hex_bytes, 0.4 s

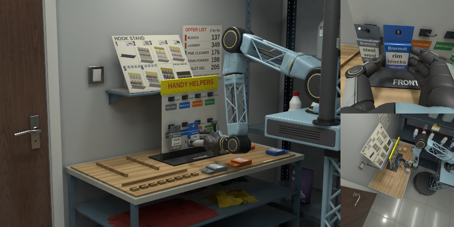R 125 544 2365, -64 9 76, 76 -3 65, 62, tips 0 -44 176, 30 41 178, 0 41 178, -30 41 178. Base. Camera 658, 0 17 98, 100 0 0

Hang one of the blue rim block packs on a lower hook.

7F68198F280B6847CDB03800800800800800800800800800800800800800800800
